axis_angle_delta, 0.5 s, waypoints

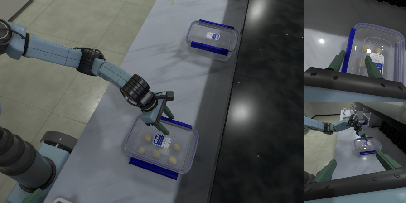R 462 -140 292, 14 91 -39, 98 -6 20, 110. L 627 247 99, 58 2 -81, 0 -100 -2, 57. Camera 692 -174 879, -16 53 -83, 95 32 2

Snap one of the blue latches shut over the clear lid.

right position: 0.3 0.0 -0.1; rotation: 0.09 1.00 0.03 0.2
left position: -0.1 -0.3 -1.9; rotation: 0.73 0.67 -0.15 3.7; gripper: 7.6
